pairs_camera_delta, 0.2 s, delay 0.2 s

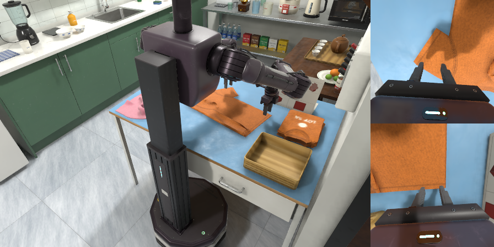R 478 -70 1448, 6 77 63, 72 -47 50, 37. L 295 -262 1698, 6 77 63, -73 47 -50, 44. Base. Camera 1739, -6 -77 -63

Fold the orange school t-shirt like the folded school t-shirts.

R: position x=-2 y=+0 z=+0 rotation rx=+0.1 ry=+0.2 rz=-0.1 grip=+3 | L: position x=-3 y=+3 z=+1 rotation rx=-0.1 ry=-0.2 rz=+0.0 | base forward=+0 left=+0 turn_left=+0.0
